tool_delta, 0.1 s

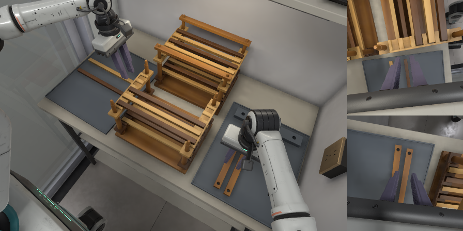R 219 729 263, -1 100 0, -88 -1 48, 31. L -136 648 556, 18 98 -11, -52 0 -85, 24. Base. Camera 846, 3 86 51, 100 -4 0

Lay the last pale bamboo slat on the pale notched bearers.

R474478514500499500500 L454487524500499500499 B500500500
